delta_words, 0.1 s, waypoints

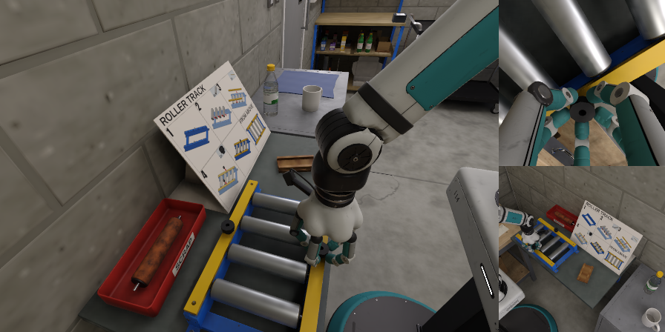R 118 443 282, 0 100 0, 95 0 -31, 27, tips 0 -21 147, 21 -7 147, 13 18 147, -13 18 147, -21 -7 146. Base. Camera 527, -3 63 77, 100 5 0

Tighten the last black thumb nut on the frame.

R away 1 cw 20 close 15t500499500i500500499m500501500r500500499l504501500 B500500500
